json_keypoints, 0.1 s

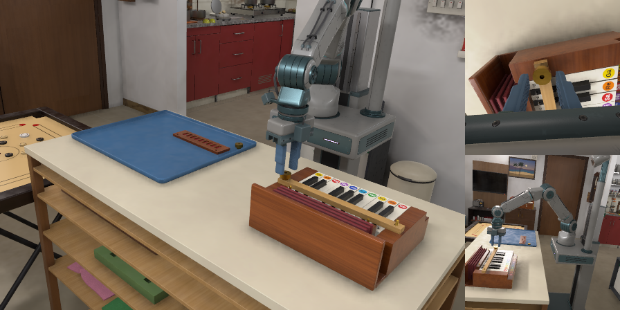R 600 251 129, 1 0 -100, -99 13 -1, 35. Base. Camera 1388 765 551, -69 -60 -39, -67 74 4
{"arm": {"points": [599.5, 250.2, 248.8, 627.9, 247.0, 129.0, 573.1, 254.2, 128.6]}, "base": [0.0, 0.0, 0.000]}

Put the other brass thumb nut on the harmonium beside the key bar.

{"arm": {"points": [599.4, 249.9, 274.7, 627.7, 246.8, 154.9, 573.0, 253.9, 154.5]}}
